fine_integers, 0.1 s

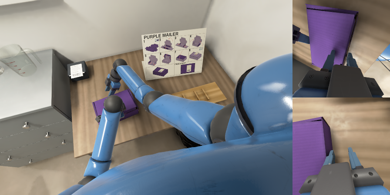R 630 -15 830, -2 50 -87, 100 4 0, 44. L 450 -20 876, 28 0 -96, -96 0 -28, 40. Base. Camera 92 -29 1599, 46 -21 -86, -42 -91 0
63031,-1473,82983,-18888,-19563,-4999,4433,44998,-2002,87573,-20696,20620,-2991,3991,0,0,0

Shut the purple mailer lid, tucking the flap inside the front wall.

63035,-1451,83030,-18890,-19570,-5009,4433,44842,-1964,86472,-21369,21283,-1853,3973,-19,3,-1
